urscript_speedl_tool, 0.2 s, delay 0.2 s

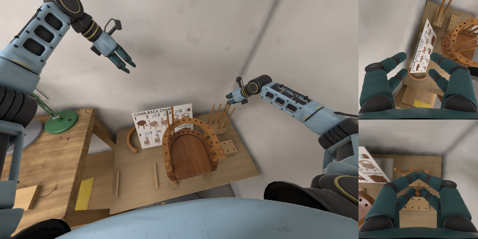R 312 522 516, -13 88 46, 97 0 26, 0, tips 19 -6 131, 19 7 131, -19 10 131, -19 -12 131. L -222 280 493, 42 88 23, 49 0 -87, 42, tips 18 29 131, 19 -29 131, -19 -29 131, -19 29 131. Base. Head -8 54. Camera 896, 0 81 58, 100 0 0

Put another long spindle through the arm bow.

speedl(in_tool([0.064, -0.015, -0.111, 0.02, 0.04, -0.04]), a=5) # right
rq_move(255) # right
set_thumb([0.000, 0.000, 0.000]) # right
set_index([0.000, 0.000, 0.000]) # right
set_middle([0.000, 0.000, 0.000]) # right
set_ring([0.000, 0.000, 0.000]) # right
speedl(in_tool([0.000, 0.000, 0.000, 0.00, 0.00, 0.00]), a=5) # left
rq_move(159) # left
set_thumb([0.000, 0.000, 0.000]) # left
set_index([0.000, 0.000, 0.000]) # left
set_middle([0.000, 0.000, 0.000]) # left
set_ring([0.000, 0.000, 0.000]) # left
set_base([0.000, 0.000, 0.00])
set_head([0.00, 0.00])
